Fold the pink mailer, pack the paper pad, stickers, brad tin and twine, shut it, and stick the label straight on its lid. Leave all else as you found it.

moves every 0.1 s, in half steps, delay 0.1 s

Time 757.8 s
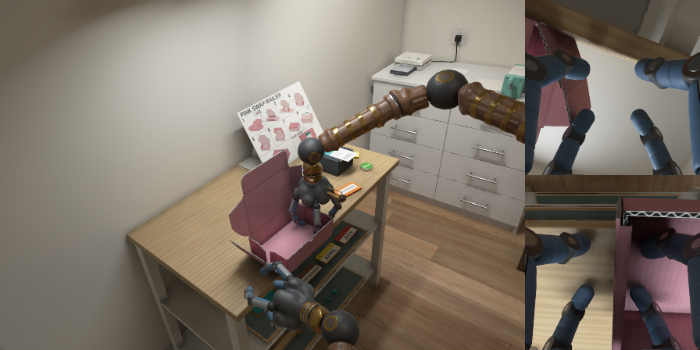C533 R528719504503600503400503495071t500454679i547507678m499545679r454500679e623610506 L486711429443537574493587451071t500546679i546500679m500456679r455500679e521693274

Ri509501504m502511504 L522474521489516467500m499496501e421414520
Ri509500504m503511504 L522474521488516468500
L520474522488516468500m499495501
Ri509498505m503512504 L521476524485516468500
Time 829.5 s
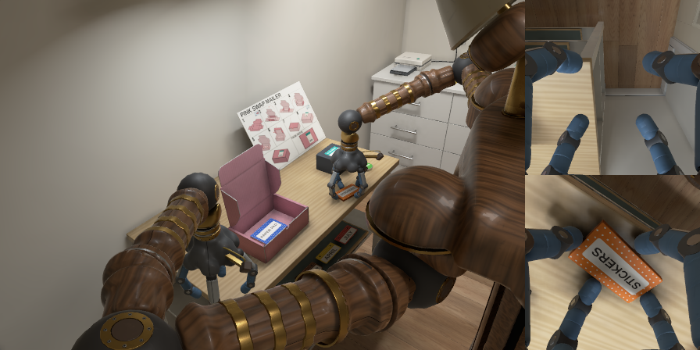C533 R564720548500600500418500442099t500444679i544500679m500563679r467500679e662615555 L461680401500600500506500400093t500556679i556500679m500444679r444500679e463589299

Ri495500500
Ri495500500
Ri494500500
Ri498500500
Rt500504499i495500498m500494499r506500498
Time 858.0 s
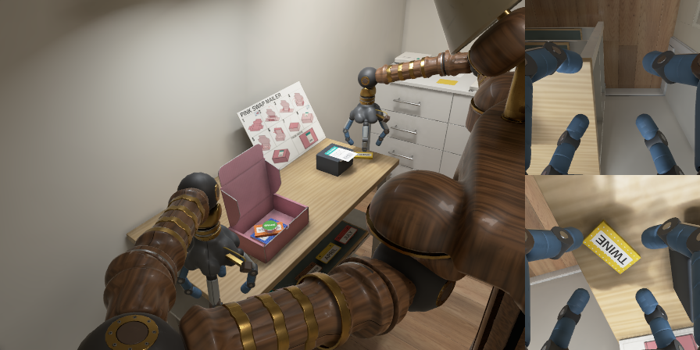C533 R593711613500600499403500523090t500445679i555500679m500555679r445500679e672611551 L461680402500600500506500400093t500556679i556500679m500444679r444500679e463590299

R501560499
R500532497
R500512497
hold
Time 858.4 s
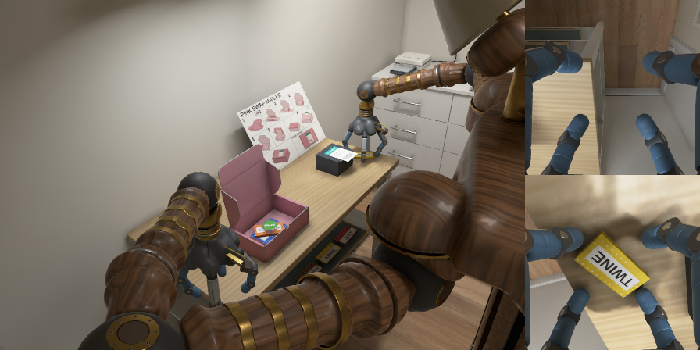C533 R593720613500600500403500524090t500445679i555500679m500555679r445500679e672617552 L461680401500600500506500400093t500556679i556500679m500444679r444500679e463590299

hold
hold
Rt500504500i495500500m500495500r505500500
hold
Rt500505500i495500500m500495500r505500500
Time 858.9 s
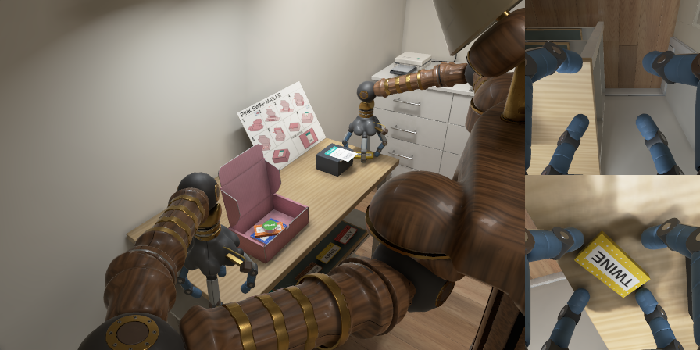C533 R593720613500600500403500524084t500448679i552500679m500552679r448500679e672617552 L461680401500600500506500400093t500556679i556500679m500444679r444500679e463590299

Rt500504500i495500500m500495500r505500500
Rt500504500i495500500m500495500r505500500
Rt500504500i495500500m500495500r505500500
Rt500499500i495500500m500499500r505500500
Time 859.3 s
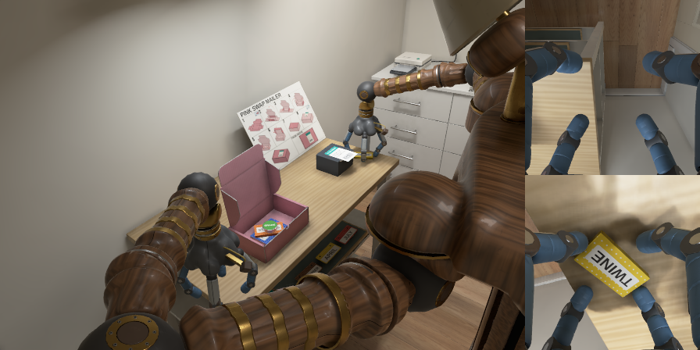C533 R593720613500600500403500524077t500452679i546500679m500549679r454500679e672617552 L461680401500600500506500400093t500556679i556500679m500444679r444500679e463590299

Rt500499500i495500500r505500500
Ri495500500r505500500
Ri495500500r505500500
Ri495500500r505500500
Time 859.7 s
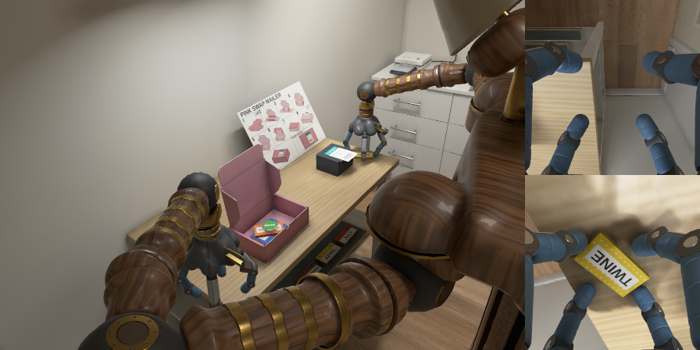C533 R593720613500600500403500524078t500451679i541500679m500549679r459500679e672617552 L461680401500600500506500400093t500556679i556500679m500444679r444500679e463590299

Ri495500500r505500500
Ri495500500r505500500
Ri495500500r505500500
Ri495500500r505500500
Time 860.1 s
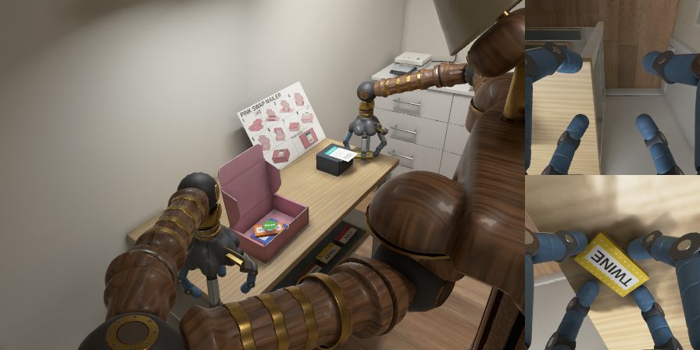C533 R593720613500600500403500524078t500451679i535500679m500549679r465500679e672617552 L461680401500600500506500400093t500556679i556500679m500444679r444500679e463590299

Ri494500500r505500500
Ri494500500r505500500
Ri499500500r505500500
Rr506500500
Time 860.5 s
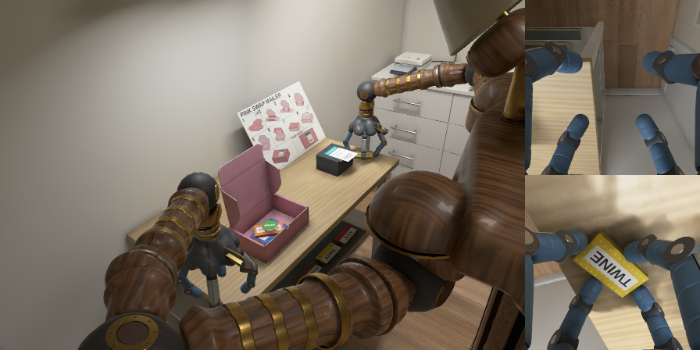C533 R593720613500600500403500524078t500451679i531500680m500549679r470500680e672617552 L461680401500600500506500400093t500556679i556500679m500444679r444500679e463590299

Rt500504499i494500497m500494498r505500497
Rt500508498i487500495m500488497r510500495
Rt500511497i482500492m500483495r514500492
hold
Ri485500493m500485495
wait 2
R500466497
R500432497e502464496
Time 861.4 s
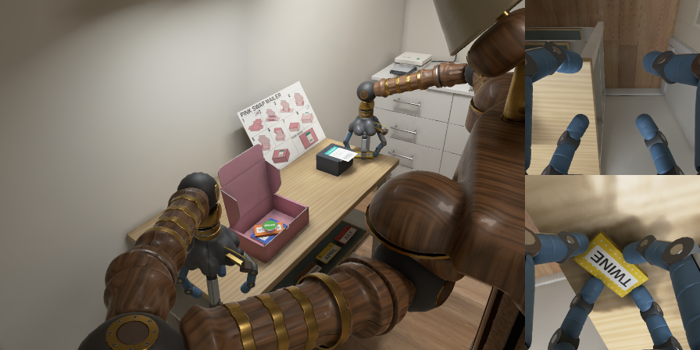C533 R593719613500600500403500524073t500453679i530500679m500546678r472499678e672616552 L461680401500600500506500400093t500556679i556500679m500444679r444500679e463590299

R501408499e502448493
R500400494e499446493
R491402481500498500500e499446490
R480414462500494500500e499452490
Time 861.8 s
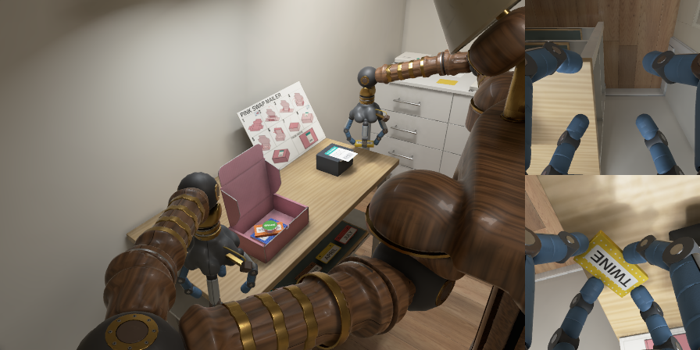C533 R593700613500600500403500523073t500453679i530499679m500546678r472499678e674603549 L461680401500600500506500400093t500556679i556500679m500444679r444500679e463590299

R464446435499492499500e496464493
R453476416499490499500e492474497
R448496405499488501500e487484501
R448498405499488501500e486486502
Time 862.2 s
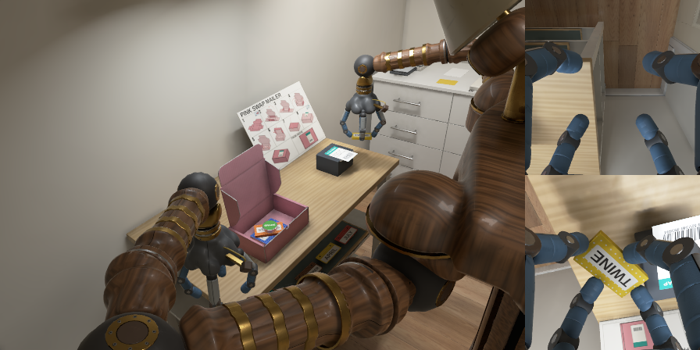C533 R585690598500600501401500517073t500453679i530500679m500546678r472499678e674596547 L461680401500600500506500400093t500556679i556500679m500444679r444500679e463590299

R448498405499488501500r513501494e478490506
R448498405499488501500e478490506
R448498405499488501500e470492508
R448498405497488500500e464494510
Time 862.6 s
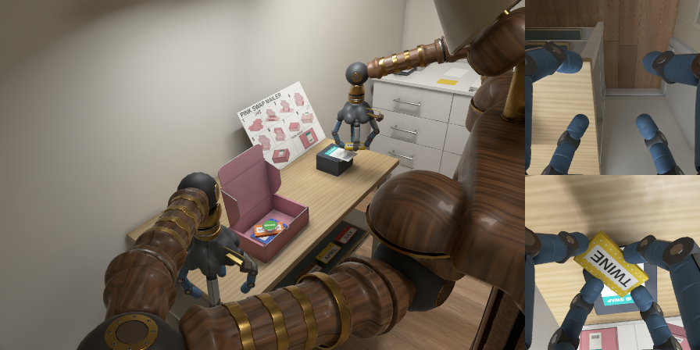C533 R573690577500600501400500508073t500453679i530500679m500546678r472499678e670593548 L461680401500600500506500400093t500556679i556500679m500444679r444500679e463590299

R448498405497488500500e460494512
R448498405500490500500e455494513
R448498405500490500500e451494514
R449498406499488501500e445496514
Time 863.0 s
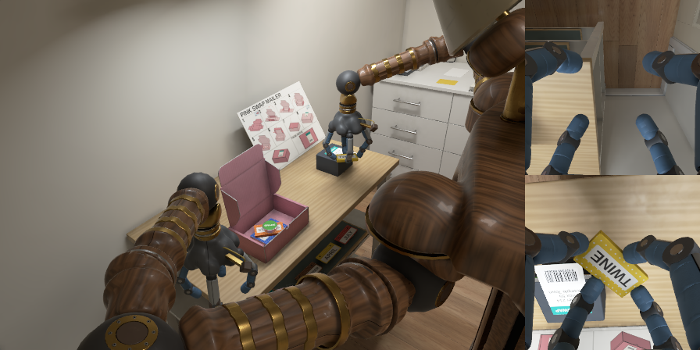C533 R562690557500600501400500500073t500453679i530500679m500546678r472499678e660590550 L461680401500600500506500400093t500556679i556500679m500444679r444500679e463590299

R446498409499490501500e437498513
R443498409499492501500
R440498411499494501500e429538522
R439500413499496501500i484500493r512501495e424542522
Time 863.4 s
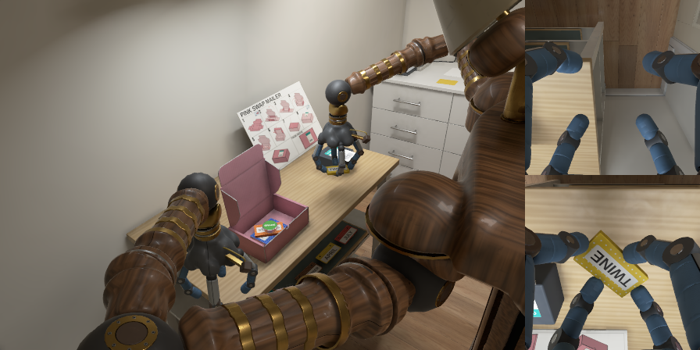C533 R549690537500600501400500493073t500453679i530500679m500546678r472499678e646592554 L461680401500600500506500400093t500556679i556500679m500444679r444500679e463590299

R436500415e411522514
R434498417e403506505
R434500417e401504499
R434500417e398504494
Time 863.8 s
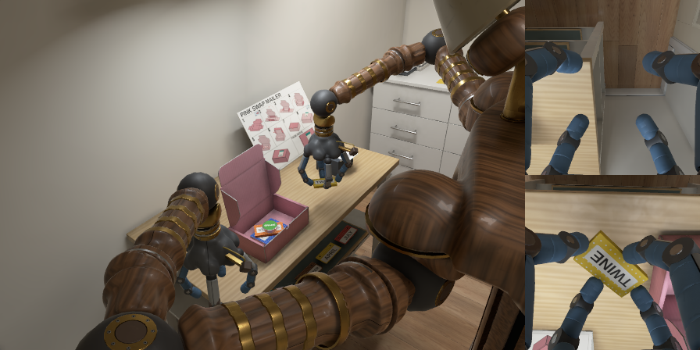C533 R535690518500600501400500492073t500453679i529500679m499546678r471499679e626594555 L461680401500600500506500400093t500556679i556500679m500444679r444500679e463590299

R433498418499498501500e396504488
R433500421e398506484
R430500426e395512478
R420500437500500503500t500510496i485500493m502486495e401512475
